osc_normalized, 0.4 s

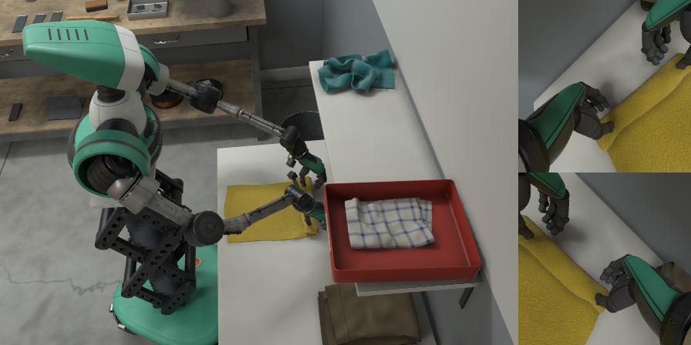R 581 -101 818, -15 5 -99, 97 18 -14, 28, tips 15 26 124, 21 69 125, 4 69 125, -12 69 122, -27 72 109. L 586 66 819, -15 -6 -99, -96 23 14, 29, tips 15 -25 124, 21 -69 126, 4 -69 126, -12 -69 122, -28 -71 109. Base. Camera 393 -1133 2241, 1 67 -74, 100 -7 -6

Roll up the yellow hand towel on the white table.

[0.012, 0.002, -0.093, -0.015, 0.107, 0.008, 0.40, 0.000, 0.000, 0.000, 0.000, 0.000, 0.000, 0.000, 0.000, 0.000, 0.000, 0.000, 0.000, 0.000, 0.000, 0.000, 0.004, -0.003, -0.096, 0.019, 0.112, -0.004, 0.39, 0.000, 0.000, 0.000, 0.000, 0.000, 0.000, 0.000, 0.000, 0.000, 0.000, 0.000, 0.000, 0.000, 0.000, 0.000, 0.000, 0.000, 0.000]
